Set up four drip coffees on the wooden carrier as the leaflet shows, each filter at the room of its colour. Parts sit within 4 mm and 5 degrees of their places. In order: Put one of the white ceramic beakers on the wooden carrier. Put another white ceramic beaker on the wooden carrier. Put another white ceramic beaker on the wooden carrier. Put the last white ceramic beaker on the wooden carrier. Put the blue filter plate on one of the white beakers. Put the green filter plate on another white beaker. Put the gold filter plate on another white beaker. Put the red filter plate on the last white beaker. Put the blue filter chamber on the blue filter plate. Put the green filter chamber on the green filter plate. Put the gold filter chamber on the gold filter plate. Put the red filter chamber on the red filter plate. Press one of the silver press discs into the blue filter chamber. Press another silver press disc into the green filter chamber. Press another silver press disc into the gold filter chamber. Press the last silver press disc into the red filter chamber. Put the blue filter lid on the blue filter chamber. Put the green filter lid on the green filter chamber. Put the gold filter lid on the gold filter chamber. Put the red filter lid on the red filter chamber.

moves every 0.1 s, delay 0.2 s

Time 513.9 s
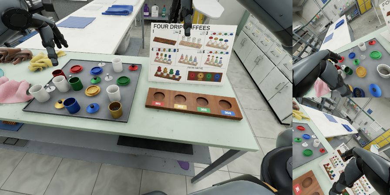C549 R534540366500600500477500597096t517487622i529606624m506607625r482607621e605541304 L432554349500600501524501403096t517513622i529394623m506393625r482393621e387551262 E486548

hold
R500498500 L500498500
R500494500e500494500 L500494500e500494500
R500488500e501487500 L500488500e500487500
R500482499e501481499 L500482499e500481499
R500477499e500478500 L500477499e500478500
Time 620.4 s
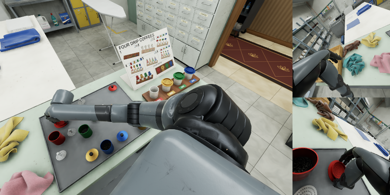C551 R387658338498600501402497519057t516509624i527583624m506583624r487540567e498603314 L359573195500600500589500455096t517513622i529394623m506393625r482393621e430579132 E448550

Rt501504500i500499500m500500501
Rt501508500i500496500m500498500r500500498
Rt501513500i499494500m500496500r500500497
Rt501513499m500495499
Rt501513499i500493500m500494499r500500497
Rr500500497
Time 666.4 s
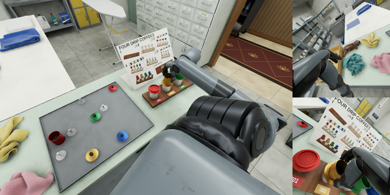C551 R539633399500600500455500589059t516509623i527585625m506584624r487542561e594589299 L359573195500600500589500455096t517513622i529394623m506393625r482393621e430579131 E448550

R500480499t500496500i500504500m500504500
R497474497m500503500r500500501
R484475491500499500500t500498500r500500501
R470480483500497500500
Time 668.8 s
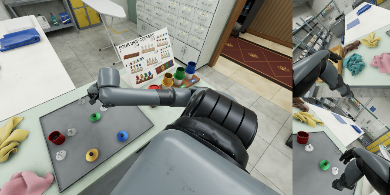C551 R446626343500600501417500557066t517506623i527588625m506587624r487540567e555599328 L359573195500600500589500455096t517513622i529394623m506393625r482393621e430579132 E448550

R454508472500493501500
R455509472500493501500
R455509472500493501500
R455510472499494501500
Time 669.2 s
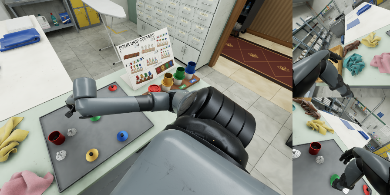C551 R426630331501600500412501547066t517506623i527588625m506587624r487540567e535603328 L359573195500600500589500455096t517513622i529394623m506393625r482393621e430578131 E448550

R455511473499495501500
R456512474500495501500
R464513478500496501500
R474514484
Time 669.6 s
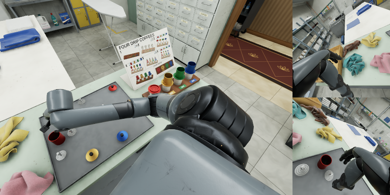C551 R406634319501600500408501538066t517506623i527588625m506588624r487540567e516604324 L359573195500600500589500455096t517513622i529394623m506393625r482393621e430579132 E448550

R487513492
R497510499500500501500
R500506501
hold
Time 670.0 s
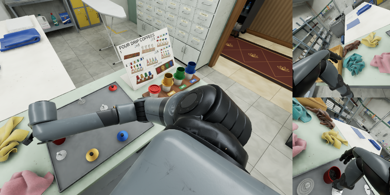C551 R394640312501600500406500535066t517506623i527588625m506588624r487540567e505603319 L359573195500600500589500455096t517513622i529394623m506393625r482393621e430579132 E448550

hold
hold
R502508500
R504516500
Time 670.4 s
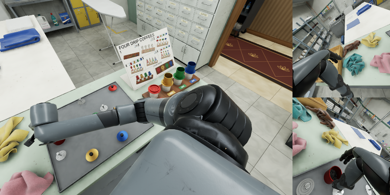C551 R394642312500600500406500535066t517506623i527588625m506588624r487540567e505604318 L359573195500600500589500455096t517513622i529394623m506393625r482393621e430579131 E448550

R503519500
R501517501t500504500i500497500m500497500e502501500
R500513500t500506500i499495500m500495500
R500510500i499495500m500495500
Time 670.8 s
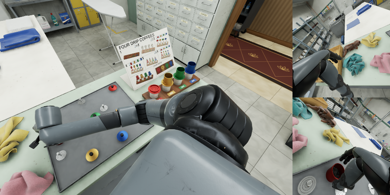C551 R395647312500600500406500535066t517506623i527588625m506588624r487540567e507605317 L359573195500600500589500455096t517513622i529394623m506393625r482393621e430579132 E448550

R500507500i500498500m500499500
R500504500t501507500i500497500m500497500r500500498
R500502500t500502500i500499500m500499500r500500499
Rt500506500i500496500m500496500r500500499
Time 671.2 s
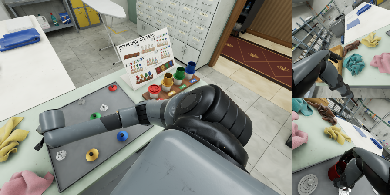C551 R395652312500600500406500535055t517511623i527583625m506583624r487540567e507606317 L359573195500600500589500455096t517513622i529394623m506393625r482393621e430579132 E448550

Rt500497500i500500501m500501500r500500501
Rt500501500i500497500m500498500
Rt500499500i500500499m500495500
Ri500500499m500495500
Rm500495500
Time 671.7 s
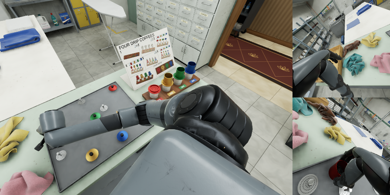C551 R395653312500600500406500535050t517514624i527580625m506581625r487540566e507606317 L359573195500600500589500455096t517513622i529394623m506393625r482393621e430579132 E448550

Rt500505500i500497501m500499500
Rt501511499i500495500m500498499r500500497
Rt501515498i499493499m500496498
Ri500494499m500494498r500500497
Rt501513498i499493499m500493498r500500497
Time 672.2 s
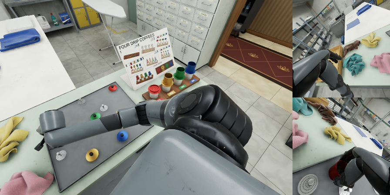C551 R395653312500600500406500535047t517515624i526579625m506578625r487540565e507606317 L359573195500600500589500455096t517513622i529394623m506393625r482393621e430579132 E448550

Rr500500497
Rm500493499r500500497
R501499500r500500497
R501496500
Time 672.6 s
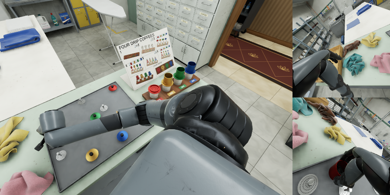C551 R395653312500600500406500535046t517516623i526579624m506578624r487541561e507606317 L359573195500600500589500455096t517513622i529394623m506393625r482393621e430579132 E448550

R500491500r500501497
R502484501
R505478503
R513473508500502500500t500513498r500501499
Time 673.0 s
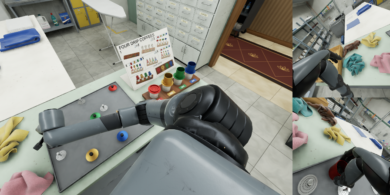C551 R395650312500600500406500535046t517516623i526579624m506578624r487541558e507605317 L359573195500600500589500455096t517513622i529394623m506393625r482393621e430579132 E448550

R523470513500504500500
R533473520500506499500
R540477524500508499500
R544483526499510499500e537499512
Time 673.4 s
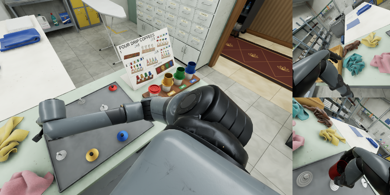C551 R402638316499600500408499539046t516516623i526579624m506578625r486542557e512605321 L359573195500600500589500455096t517513622i529394623m506393625r482393621e430579132 E448550

R545486527499511500500
R546488527500512500500
R546490527500513499500
R546491527500514499500
